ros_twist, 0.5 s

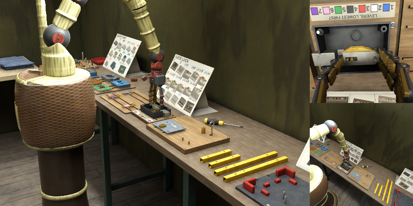R 553 49 56, 0 0 -100, -25 97 0, 79. Base. Camera -19 -1983 801, 25 91 -33, 96 -27 -1

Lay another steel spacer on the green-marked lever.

twist: {linear: {x: 0.000, y: -0.001, z: 0.001}, angular: {x: 0.00, y: 0.00, z: 0.00}}
gripper: {position: 0.094}
cmd_vel: {linear: {x: 0.000, y: 0.000}, angular: {z: 0.000}}
